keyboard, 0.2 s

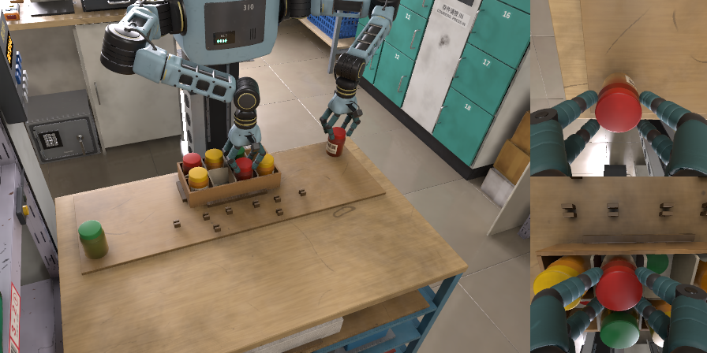R -20 757 934, -1 100 0, -93 -1 -38, 32, tips 19 -23 130, 19 25 131, -19 24 130, -19 -23 130. L 272 760 1120, 0 100 0, -93 0 -38, 44, tips 18 30 131, 19 -30 131, -19 -30 131, -19 30 131. Base. Camera 855, 3 65 76, 100 -5 0

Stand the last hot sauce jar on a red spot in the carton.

R> x14 thumb 1 -10 5 index 0 15 8 middle 0 14 8 ring 0 -14 8 L> d1 f2 x8 thumb 1 -5 0 index 0 4 0 middle 0 6 0 ring 0 -6 0
